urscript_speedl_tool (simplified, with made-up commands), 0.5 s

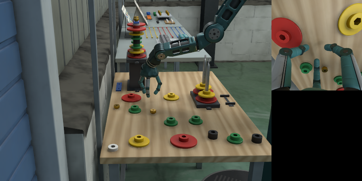R 65 592 1575, 0 100 -1, 75 -1 -66, 51, tips 0 -34 152, 29 17 153, -29 17 152. Base. Camera 650, 0 35 94, 100 1 0

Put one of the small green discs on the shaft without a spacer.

speedl(in_tool([0.001, 0.001, 0.000, 0.00, 0.00, 0.00]), a=5)
rq_move(168)
set_thumb([0.000, 0.000, 0.000])
set_index([0.000, 0.000, 0.000])
set_middle([0.000, 0.000, 0.000])
set_base([0.119, 0.013, 0.452])
